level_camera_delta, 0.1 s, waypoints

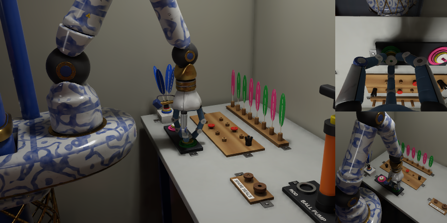R 37 433 952, -1 100 0, 25 0 97, 24, tips 0 -20 146, 18 10 146, -17 10 146. Base. Camera 475, -2 35 94, 100 6 0

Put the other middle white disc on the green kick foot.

R500505500499499498486t500502499i497498499m502499499 B499499500
